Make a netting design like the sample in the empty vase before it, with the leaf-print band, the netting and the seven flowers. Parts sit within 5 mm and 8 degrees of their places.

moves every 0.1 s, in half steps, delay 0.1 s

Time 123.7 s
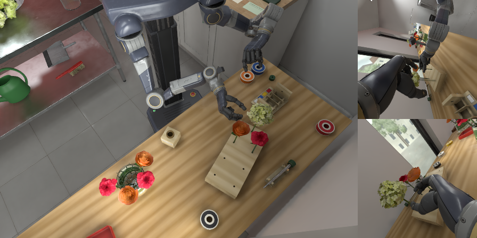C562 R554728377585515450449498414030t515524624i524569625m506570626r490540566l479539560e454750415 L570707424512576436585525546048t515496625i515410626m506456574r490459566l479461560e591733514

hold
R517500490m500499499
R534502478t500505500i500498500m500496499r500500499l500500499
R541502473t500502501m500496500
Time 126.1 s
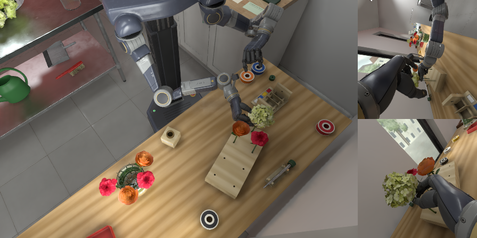C562 R570728368585515450450498414000t515539625i524554626m506554625r490540566l479539559e466741412 L570707424512576436585525546048t515496625i515410626m506456574r490459566l479461560e591733514

Rt500507497i499496498m500499499r500500499l500500499
Rt500509496i499496497m500499498r500500497l501500497
Rt500509497i499495498m500497498
Ri499494498m500498499r500500497
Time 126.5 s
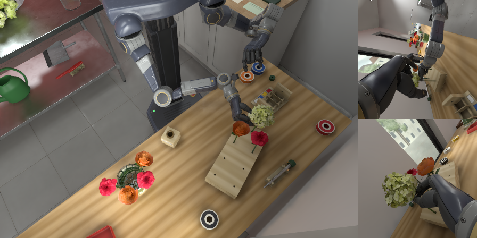C562 R570728368585515450450498414000t515543624i524553625m506552624r490540563l479539557e466741412 L570707424512576436585525546048t515496625i515410626m506456574r490459566l479461560e591733514

Ri499495499r500500497l500500498
Rl500500498
Rr500500497l500500498
Rl500501498
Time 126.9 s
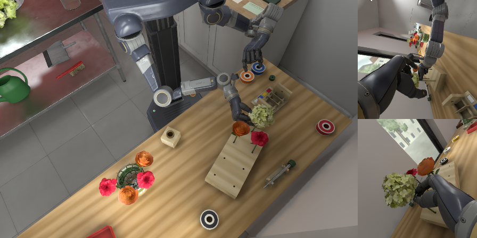C562 R569728368585515450450498414000t515543624i524552626m506552624r490540561l479539555e466741412 L570707424512576436585525546048t515496625i515410626m506456574r490459566l479461560e591733514

Rt501505499i499498499m500499500
Rt500498500i500503500m500504500r500500502l501500502
Rt500491500i501508500m500508501l500500503
Rt500488500i500506499m500509500r500501505l500499503
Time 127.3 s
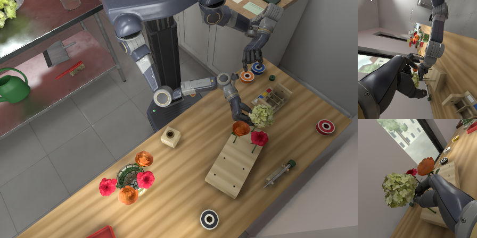C562 R569728368585515450450498414000t515542624i524555625m506556625r490540561l479540555e466741412 L570707424512576436585525546048t515496625i515410626m506456574r490459566l479461560e591733514

Rt500488501i500508500m500507501r500500504
Rr500501503l500500502
Rt500498500r500500502l500500502
hold
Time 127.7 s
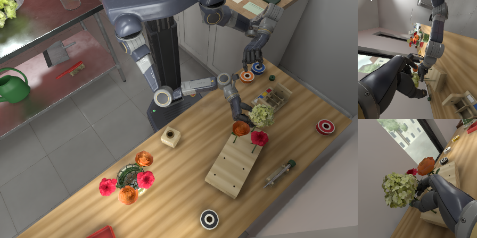C562 R570728368585515450450498414017t515531624i524562625m506563625r490540566l478539559e466741412 L570707424512576436585525546048t515496625i515410626m506456574r490459566l479461560e591733514

Rt500501500l500500502
hold
R498498500l501500501
R500500500
R502500500
R500498500
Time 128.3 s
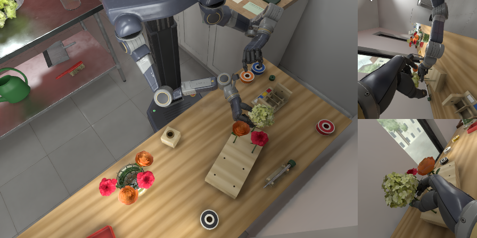C562 R570729367585515450450498414016t515531625i524562625m506563625r490540566l479539560e466741412 L570707424512576436585525546048t515496625i515410626m506456574r490459566l479461560e591732514

hold
R496498500
hold
Rt500506500i500495500m500495500
hold
Ri500494500m500494500
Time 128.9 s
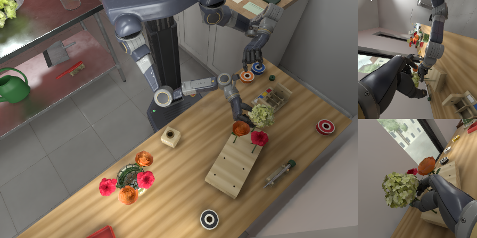C562 R570728367585515450450498414012t515534625i524560626m506560626r490540566l479539560e466741412 L570707424512576436585525546048t515496625i515410626m506456574r490459566l479461560e591732514

Rt500505500i499494500m500494500
Rt500505500i499494500m500494500
Rt500503500m500494500
Rt500505498i499498499m500499499l500500499
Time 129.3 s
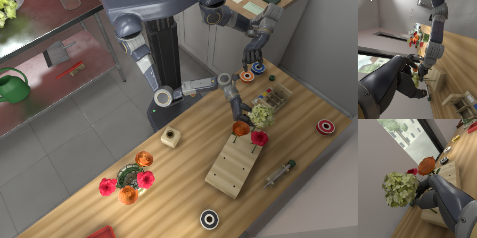C562 R570728367585515450450498414002t515537625i524554626m507554626r490540566l479539560e466741412 L570707424512576436585525546048t515496625i515410626m506456574r490459566l479461560e591732514

Rt501509496i499497498m499498497r500500497l500500497
hold
Rt501510497i499494498m500495498r500500497
Rm500495499r500500497l501500498
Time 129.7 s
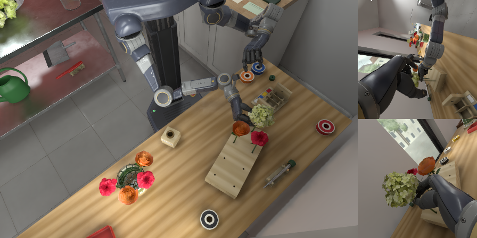C562 R570729367585515450450498414000t515539624i524555626m506554625r490540563l479539557e466741412 L570708424512576436585525546048t515496625i515410626m506456574r490459566l479461560e591733514

hold
Rr500500497l500501498
Rt500505499i500497499m500498499r500500499l500500499
Rt500500499i500501500m500501500r500500501l500500501
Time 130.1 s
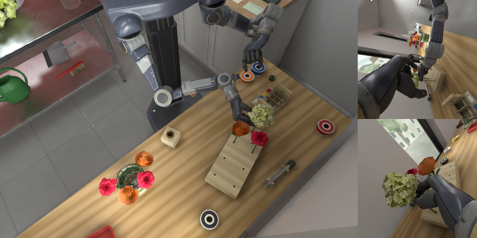C562 R570729367585515450450498414000t515538625i524554626m506553625r491540560l479540555e466741412 L570707424512576436585525546048t515496625i515410626m506456574r490459566l479461560e591733514

Rt500499500i500502500m500502500
Rt500498500i500503500m500503500
Rt500497500i500504500m500504500
Rt500493500i500507500m500508500r500500501l500500501
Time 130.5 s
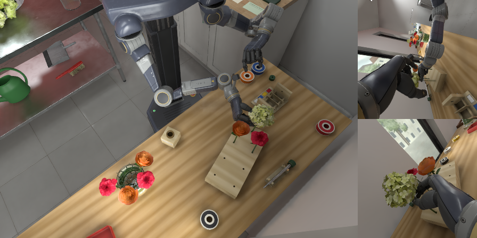C562 R570729367585515450450498414006t515536625i524557626m506556625r491540562l479540556e466741412 L570707424512576436585525546048t515496625i515410626m506456574r490459566l479461560e591733514

Rt500495500m500506500r500500502l500500502
Ri500503500
Rr500500502l500500502
Rr499500502
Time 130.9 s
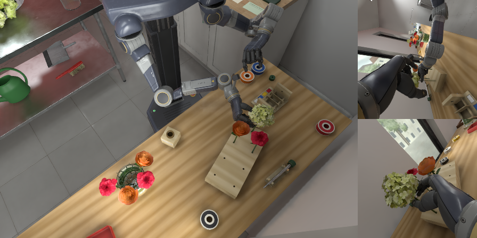C562 R570729367585515450450498414016t515531625i524562626m506562625r491540564l479539558e466741412 L570707424512576436585525546048t515496625i515410626m506456574r490459566l479461560e591732514

hold
Rl500500501
R498498500r500500501
R500500498
R502500498
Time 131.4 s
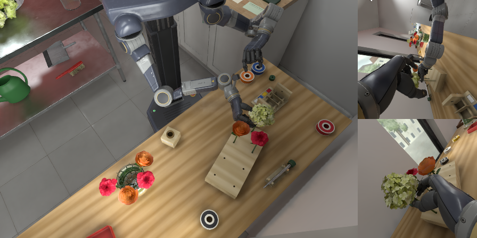C562 R571729367585515450449498414016t515531625i524562626m506562625r490540566l478539560e466741412 L570707424512576436585525546048t515496625i515410626m506456574r490459566l479461560e591732514

hold
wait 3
Rt500505500i500494500m500495500
Rt500506500
Rt500506500i500493500m500494500
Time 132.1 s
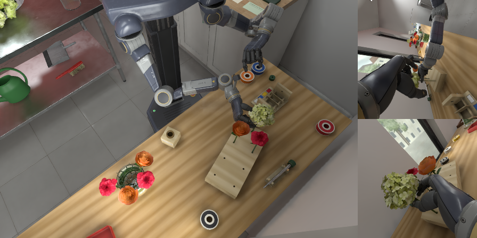C562 R571729367585515450450498414009t515534625i524558626m506559626r490540566l478539560e467741412 L570707424512576436585525546048t515496625i515410626m506456574r490459566l479461560e591732514

Rt500506500i500493500m500494500
Rt500505500i500494500m500494500
Rt500502499i499497499m500499499
Rt501507497i499496498m500498498r500500499l501500499
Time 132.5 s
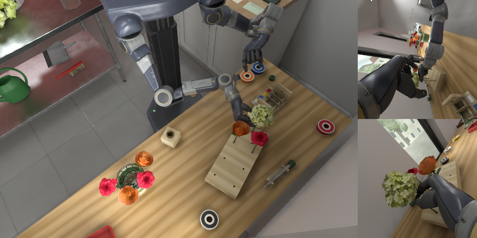C562 R571729367585515450450498414003t515536626i524554627m507554626r490540566l478539560e467741412 L570707424512576436585525546048t515496625i515410626m506456574r490459566l479461560e591732514

Rt501510496i499496498m499498498r500500497l501500497
Rt501512496
Rt501510497i499499498r500500497
Rm500498499r500500497l500500498
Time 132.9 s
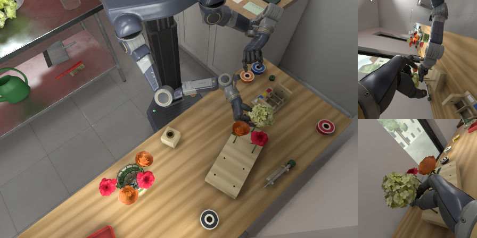C562 R571729367585515450450498414002t515537625i524553627m506554625r490540563l479539557e467741412 L570707424512576436585525546048t515496625i515410626m506456574r490459566l479461560e591733514

hold
Ri499496499r500500497l500500498
R498494502i499495499l501501498
R498472502
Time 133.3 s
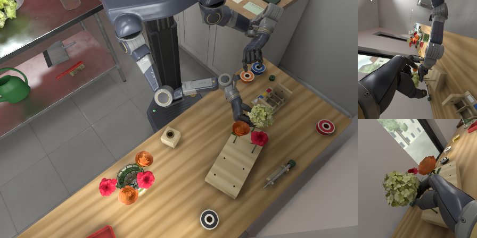C562 R571729367585515450450498414002t515538624i524555626m506555625r490540560l479540555e467741412 L570707424512576436585525546048t515496625i515410626m506456574r490459566l479461560e591733514

R498446502r500501498l500501498
R498434502
R496434502
R485444508m500496498r500502499
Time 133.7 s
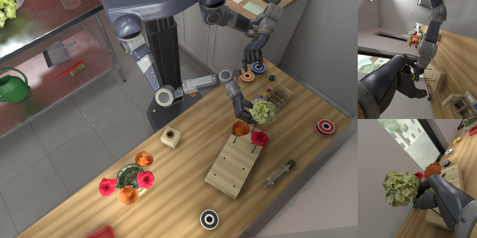C562 R571716367585515450450498414002t515538624i524554626m506555625r490540558l478541553e470737411 L570707424512576436585525546048t515496625i515410626m506456574r490459566l479461560e591732514

R469456511e491494487
R445452514e476502484
R425442514e466508484
R413440511e460510484
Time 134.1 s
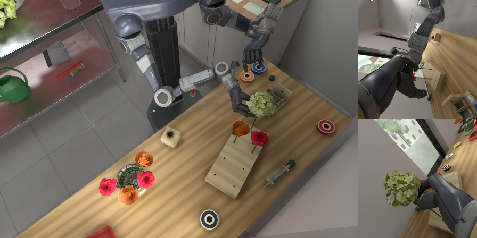C562 R560705370585515450450498414001t515538624i524554626m506554625r490542557l478541553e465737408 L570708424512576436585525546048t515496625i515410626m506456574r490459566l479461560e591733514

R408442506500502498500e460508484
R407444498e458506484
R406446490e456504483
R406448482e454502483
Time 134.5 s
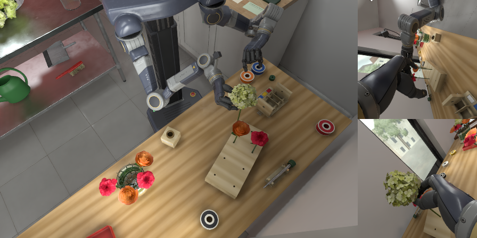C562 R540693369585515449449498414001t515538624i524554626m506554625r490542557l478541553e456738404 L570707424512576436585525546048t515496625i515410626m506456574r490459566l479461560e591733514

R405452478e454500483
R404454472498502500500e454496483
R406456466e452494483
R409458461500502498500e450494485
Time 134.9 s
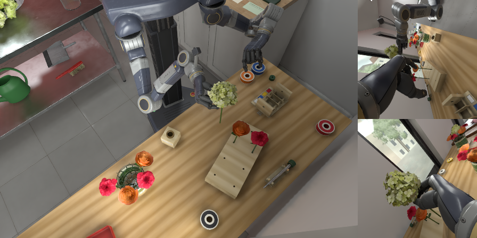C562 R520683363584515449448497414001t515538624i524554626m506554625r490542557l478541553e445738400 L570707424512576436585525546048t515496625i515410626m506456574r490459566l479461560e591733514

R409462457e451494489
R409464453500502500500e449494491
R410466449e447492492
R412470447500504498500e447494496
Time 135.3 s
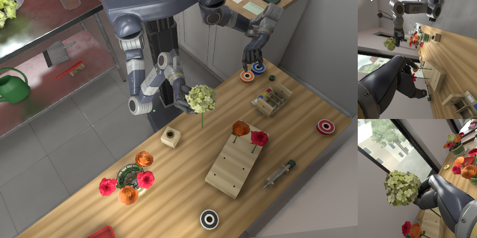C562 R501675352584514448448498415001t515538624i524554626m506554625r490542557l478541553e434736398 L570707424512576436585525546048t515496625i515410626m506456574r490459566l479461560e591733514

R412474445e449496497
R413476443500504500500e452494499
R413478441e456494501
R413482441500504498500t500507498e458494504
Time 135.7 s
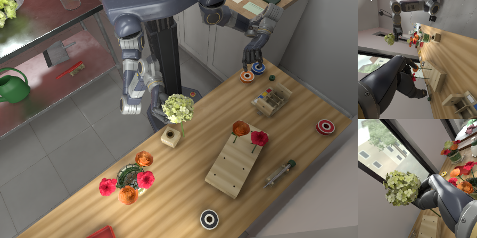C562 R484670341583514446445498416001t515538624i524554626m506554625r490542557l478541553e423735397 L570707424512576436585525546048t515496625i515410626m506456574r490459566l479461560e591733514

R413486441500504498500e460494504
R413488441498504498500e462496506
R413492441498506498500e464494506
R411498443500506498500
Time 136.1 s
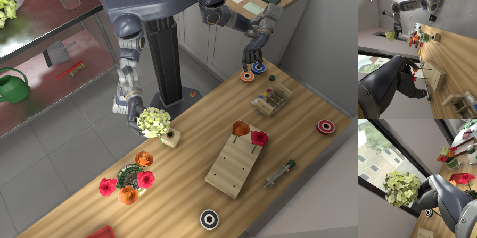C562 R465668327582513444443498418001t514538624i523553626m506554625r490542557l478541553e414734399 L570707424512576436585525546048t515496625i515410626m506456574r490459566l479461560e591733514

R410504447500506498500
R409516453500508498500
R411532459500508500500
R421552472500508500500e479532532
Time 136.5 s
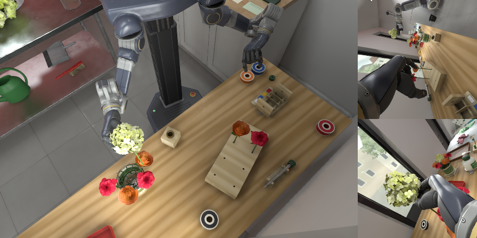C562 R445670315579512440439499420001t514538624i523553626m506554625r490542557l478541553e409735402 L570707424512576436585525546048t515496625i515410626m506456574r490459566l479461560e591733514

R434570483500508498500e487544544
R455576493500506498500e499550546
R476572501
R492552503498502500500
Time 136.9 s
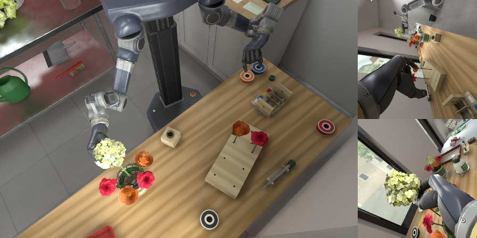C562 R432687311576512436436500423001t514538624i523553626m506554625r490542557l478541553e407745411 L570707424512576436585525546048t515496625i515410626m506456574r490459566l479461560e591733514

R498532502
R500514502
hold
hold
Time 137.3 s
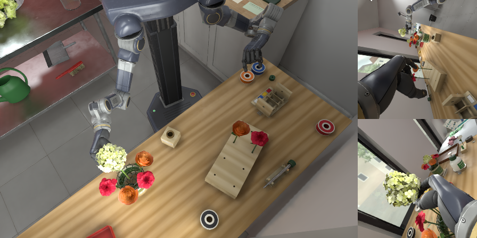C562 R432692311576511436435499424001t514538624i523553626m506554625r490542557l478541553e409748414 L570707424512576436585525546048t515496625i515410626m506456574r490459566l479461560e591733514

hold
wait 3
Rt501507498i500497499m499495498
hold
R500498504
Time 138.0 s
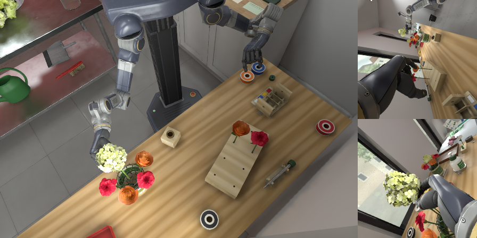C562 R432692311576511436435499424001t514537624i524553626m506554625r490542557l478541553e409748414 L570707424512576436585525546048t515496625i515410626m506456574r490459566l479461560e591733514

hold
hold
hold
R500498502505500506500
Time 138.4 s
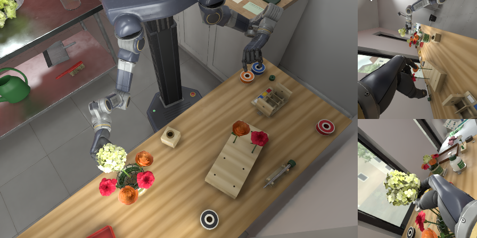C562 R432692311576511436435499424001t514537624i524553626m506554625r490542557l478541553e409748414 L570707424512576436585525546048t515496625i515410626m506456574r490459566l479461560e591733514

R502502502509500511500
R500518502507500509500
R498536502503500506500
R498550502
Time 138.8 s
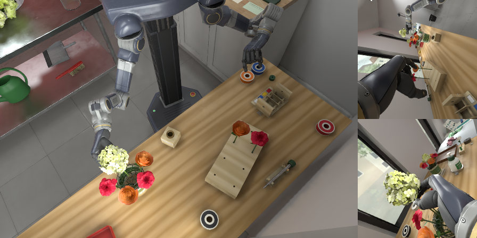C562 R433696311575519436435498424001t515537624i524553626m506554625r490542557l478541553e408748414 L570707424512576436585525546048t515496625i515410626m506456574r490459566l479461560e591733514

R500556502
R500558502
R498560502e508524533
R498560502e506522534
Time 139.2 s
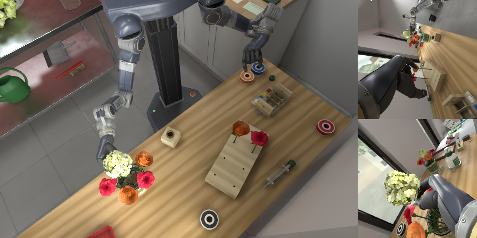C562 R433709311575519436435498424001t515537624i524553626m506554625r490542557l478541553e411754422 L570707424512576436585525546048t515496625i515410626m506456574r490459566l479461560e591733514

R500560502
R502552500502500502500
R504542498506500503500
R504532496506500503500
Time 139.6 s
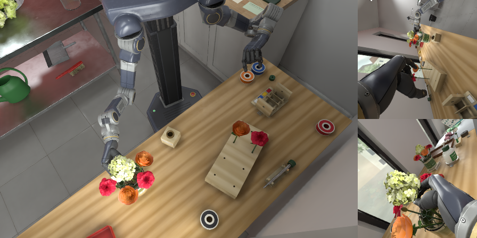C562 R433721311574522437435499424001t515537624i524553626m506554625r490542557l478541553e413758427 L570707424512576436585525546048t515496625i515410626m506456574r490459566l479461560e591733514

R504526496504500504500
R502518498
R502512500502500502500
R500508502
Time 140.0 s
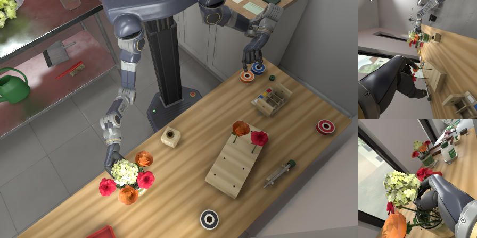C562 R434726310574525437435500424001t515537624i524553626m506554625r490542557l478541553e414758427 L570707424512576436585525546048t515496625i515410626m506456574r490459566l479461560e591733514

hold
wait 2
Rt500504499i499498499m500498499
Rt499500500i500499500m500499500
Rt500498500i500502500m500502500
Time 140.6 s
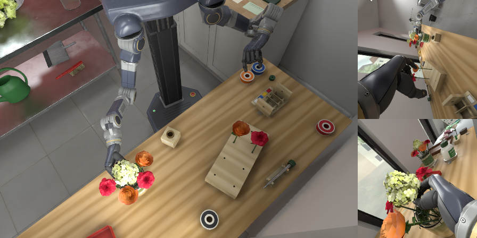C562 R434727310574525437435500424002t514537625i524554626m506554625r490542557l478541553e414758428 L570707424512576436585525546048t515496625i515410626m506456574r490459566l479461560e591733514

Rt500497500i500503500m500503500
Rt500497500i500505500m500504500
Rt500493500i500511500m500508500r500500502l500500502
Rt501490500i500513500m500512500l500499504
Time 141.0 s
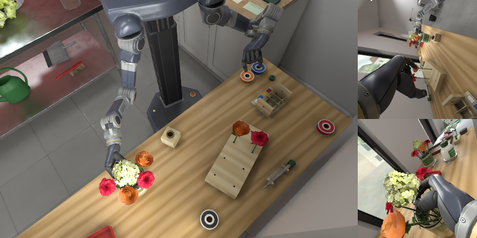C562 R434727310574525437435500424009t514534625i524557626m506557625r490542557l478541553e414758428 L570707424512576436585525546048t515496625i515410626m506456574r490459566l479461560e591733514

Rr500498506
Rl500500503
Rr500499505l500500502
hold
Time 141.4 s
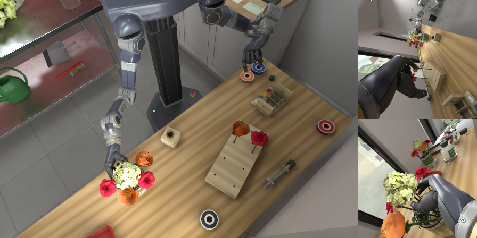C562 R434727310574525437435500424029t515525625i524569626m506568625r490540563l478540557e414758428 L570707424512576436585525546048t515496625i515410626m506456574r490459566l479461560e591733514

Rr500500502l500500501
Rl501500501
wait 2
Rl500499501
R491496507
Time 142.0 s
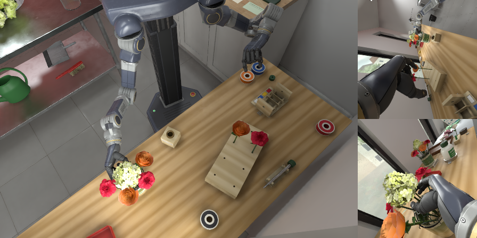C562 R434727310574525437435500424030t515524625i524569626m506569625r490540566l479539559e414758428 L570707424512576436585525546048t515496625i515410626m506456574r490459566l479461560e591733514

R478492520
R465488534
R456484541
R461474552502498502500
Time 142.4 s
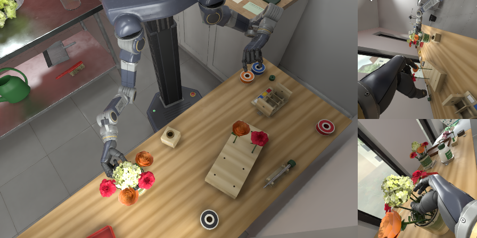C562 R426724317574525437435500424030t515524625i524569626m506569625r490540566l479539559e412760431 L570707424512576436585525546048t515496625i515410626m506456574r490459566l479461560e591733514

R477464567505496506500
R498456571505496508500e487502513
R519450562503498506500e486498503
R527454547502498504500e491494493
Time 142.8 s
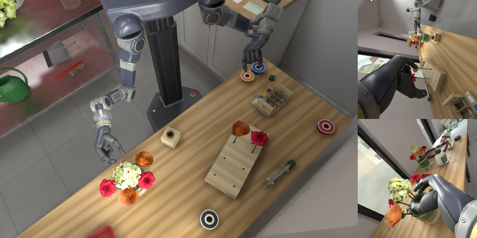C562 R427714331573530439437499423030t515524625i524569626m506569625r490540566l479539559e410760434 L570707424512576436585525546048t515496625i515410626m506456574r490459566l479461560e591733514

R523468530
R514482515
R505492508
hold
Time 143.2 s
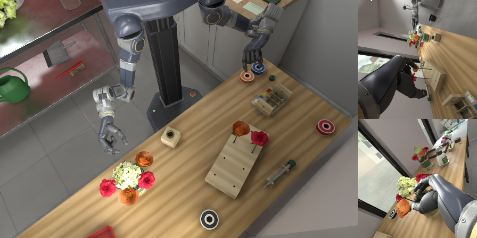C562 R429711334574531440437499422030t515524625i524569626m506569625r490540566l479539559e410759433 L570707424512576436585525546048t515496625i515410626m506456574r490459566l479461560e591733514

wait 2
Rt500499500i500502500m501500500
Rt499492501i498511501m500493496
Rt500479501i497523501m499479478
Rt500471500i494527500m499477462
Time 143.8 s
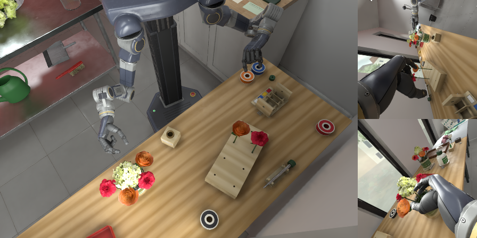C562 R429711334574531440437499422039t514516626i523581627m505559618r490540566l479539559e410759433 L570707424512576436585525546048t515496625i515410626m506456574r490459566l479461560e591733514

Rt501472498i495522498m501485461
Rt500482497i494514496m501496475
Rm501498489
Rt500497499m501499494
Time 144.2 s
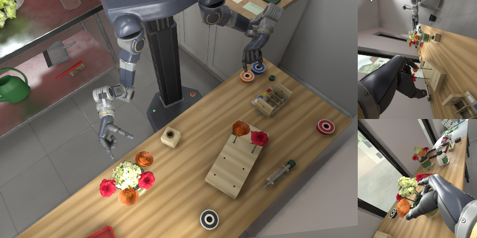C562 R429711334574531440437499422069t515490624i516602625m506544580r490540566l479539559e410759433 L570707424512576436585525546048t515496625i515410626m506456574r490459566l479461560e591733514

Rm500499495
R513496509502498502500t500509501i500493500m500500497
R539492522503498506500t500515501i500489500
R564490533505498508500t500515499
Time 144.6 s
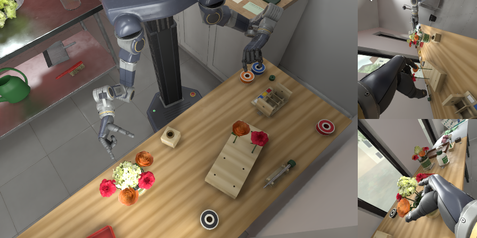C562 R431711335574533441438499422063t515493624i515597626m506543575r490540566l479539559e410759432 L570707424512576436585525546048t515496625i515410626m506456574r490459566l479461560e591733514

R585492543507496509500t500512494i500490491
R597496544507494511500t500512487i500488483
R601500539507494513500t501511484i501489483e511490471
R600506535509494513500t501510488i501491490e512486462
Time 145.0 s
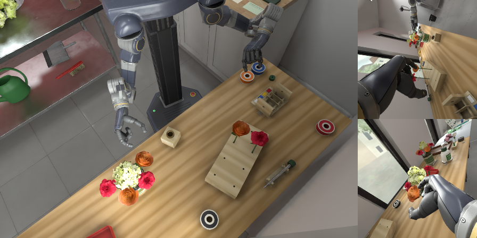C562 R454710345572543446441498420033t516513613i516578610m506543575r490540566l479539559e414759428 L570707424512576436585525546048t515496625i515410626m506456574r490459566l479461560e591733514

R600514532509494513500t501510494i501494498e522486461
R601520525509494513500t499503498i500499499m500500499e528486463
R603526521509494511500t500502499i500497500m500501500e532486464
R603528519507494511500t500502500i500496500m500501500e537486466
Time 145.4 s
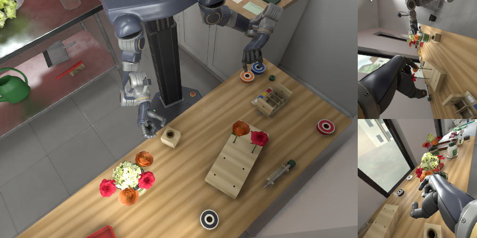C562 R476715351570553452444499417024t516520607i516574607m506544574r490540566l479539559e420755420 L570707424512576436585525546048t515496625i515410626m506456574r490459566l479461560e591732514

R600532517507496511500t501503500m500500501e541486467
R600532515507496509500e543486471
R600534515505496508500t500500499m500499500e548486475
R598534514505496508500t500502499i501497499m500500498r500500499l500500499e550486477
